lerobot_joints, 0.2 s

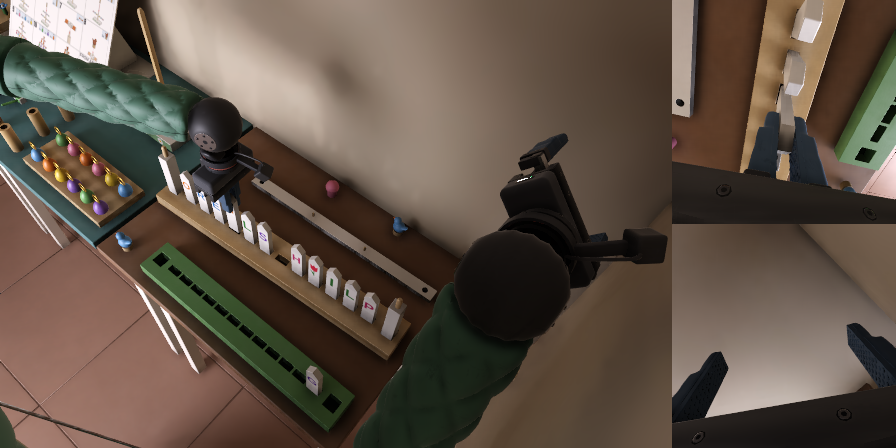R joints 14 10 11 137 14 -80 41, 705 -355 499, 95 -1 -32, -21 -77 -61, 110. L joints 49 45 -77 113 57 -85 -21, 625 159 120, 0 -1 -100, -100 -5 0, 11. Torso joints 901. Camera 257 -351 919, 47 33 -82, 63 -78 5
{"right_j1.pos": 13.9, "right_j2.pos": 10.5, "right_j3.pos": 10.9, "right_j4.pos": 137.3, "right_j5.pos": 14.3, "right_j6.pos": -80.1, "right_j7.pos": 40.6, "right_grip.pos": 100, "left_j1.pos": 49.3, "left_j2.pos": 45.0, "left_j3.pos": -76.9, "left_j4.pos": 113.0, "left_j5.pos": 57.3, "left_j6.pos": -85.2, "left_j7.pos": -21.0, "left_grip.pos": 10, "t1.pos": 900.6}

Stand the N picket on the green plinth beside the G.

{"right_j1.pos": 13.9, "right_j2.pos": 10.5, "right_j3.pos": 10.9, "right_j4.pos": 137.4, "right_j5.pos": 14.3, "right_j6.pos": -80.2, "right_j7.pos": 40.6, "right_grip.pos": 100, "left_j1.pos": 50.4, "left_j2.pos": 45.1, "left_j3.pos": -77.2, "left_j4.pos": 117.7, "left_j5.pos": 58.1, "left_j6.pos": -87.8, "left_j7.pos": -17.1, "left_grip.pos": 0, "t1.pos": 900.6}
